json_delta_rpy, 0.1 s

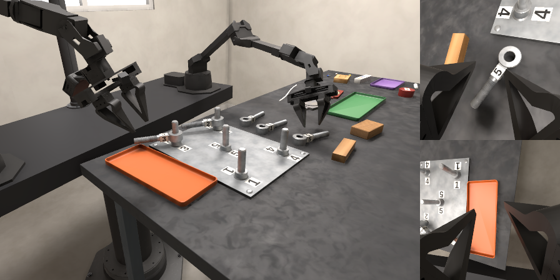R 450 -281 172, 42 21 -88, 16 -98 -15, 44. L 677 209 53, 30 -56 -77, -92 6 -40, 45. Camera 878 -654 394, -50 75 -43, 83 55 -1

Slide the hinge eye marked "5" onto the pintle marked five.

{"left": {"position": {"x": -1.2, "y": 0.2, "z": -12.0}, "rotation": {"roll": -0.6, "pitch": 0.9, "yaw": -0.3}}}
